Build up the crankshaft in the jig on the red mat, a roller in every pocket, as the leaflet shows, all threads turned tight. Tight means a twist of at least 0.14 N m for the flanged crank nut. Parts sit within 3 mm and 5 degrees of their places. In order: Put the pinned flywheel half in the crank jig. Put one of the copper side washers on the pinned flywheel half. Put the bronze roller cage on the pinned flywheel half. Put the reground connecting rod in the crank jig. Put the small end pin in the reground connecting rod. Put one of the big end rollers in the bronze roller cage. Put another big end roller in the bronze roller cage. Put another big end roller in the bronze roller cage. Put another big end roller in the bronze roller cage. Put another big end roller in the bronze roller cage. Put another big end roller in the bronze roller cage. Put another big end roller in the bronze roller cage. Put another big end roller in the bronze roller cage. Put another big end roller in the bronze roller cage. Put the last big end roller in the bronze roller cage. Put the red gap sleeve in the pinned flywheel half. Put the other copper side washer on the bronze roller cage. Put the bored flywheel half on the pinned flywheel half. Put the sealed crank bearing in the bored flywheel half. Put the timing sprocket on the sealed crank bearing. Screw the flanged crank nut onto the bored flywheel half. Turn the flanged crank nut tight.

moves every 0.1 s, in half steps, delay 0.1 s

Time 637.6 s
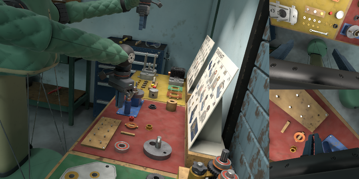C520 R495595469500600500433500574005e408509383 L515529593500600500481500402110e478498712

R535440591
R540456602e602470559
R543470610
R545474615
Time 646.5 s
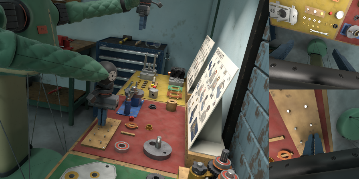C520 R479614452499600500402500522005e387519375 L515529593500600500481500402110e478497712

R508440520
R519428540e542474513
R533428564e572464522
R544434586e598464533
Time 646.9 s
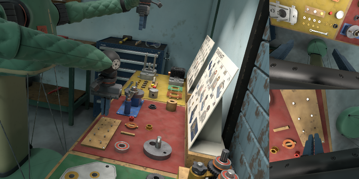C520 R483601459500600500402500522005e393514377 L515529593500600500481500402110e478498712

R552446600e613466542
R554452605e618470551
R555456607e615474554
R554458605e614474561
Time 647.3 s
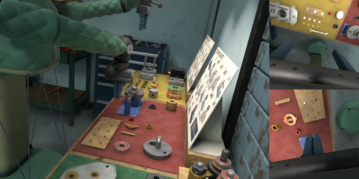C520 R494591480499600499402499522005e415507387 L515530593500600500481500402110e478497712

R549464599e603476561
R546466591
R539474579
R530484563
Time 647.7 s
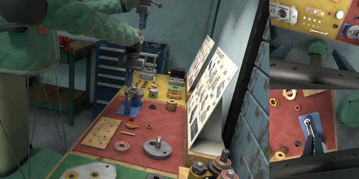C520 R504584499499600499402499522005e433502399 L515530593500600500481500402110e478497712

R524494547
R516502533
R508506518
hold
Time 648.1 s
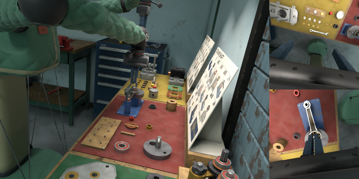C520 R508585507499600499402499522005e440502404 L515530594500600500481500402110e478497712

hold
hold
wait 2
R496498495
hold
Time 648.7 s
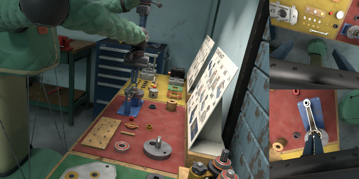C520 R508585507499600500402500521005e440502405 L515529594500600500481500402110e478497712

hold
hold
R497498499
R497502499e506500504
R497506499
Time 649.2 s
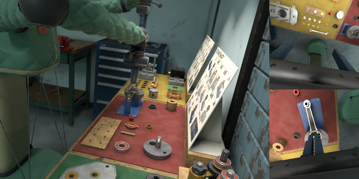C520 R508585507499600500402500521005e440502404 L515530594500600500481500402110e478497712

R497508499
R497508499
R497508499
R497510499
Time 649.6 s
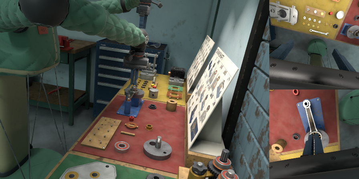C520 R508587507499600499402500521005e440503404 L515530594500600500481500402110e478497712

R497510499
R497510499
R497510499
R496510502
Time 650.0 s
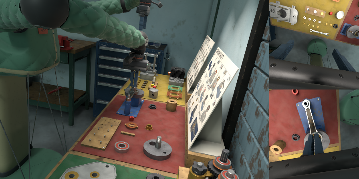C520 R508590507499600499402500521005e440504405 L515530594500600500481500402110e478497712

R498508501
R498508501
R497510499
R497510499
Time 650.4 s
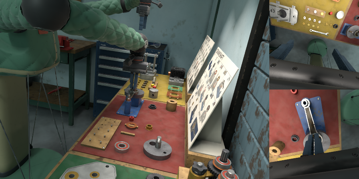C520 R508592507499600499402499521005e441505405 L515530594500600500481500402110e478498712

R497508499
R497508499
R497510499
R497508499
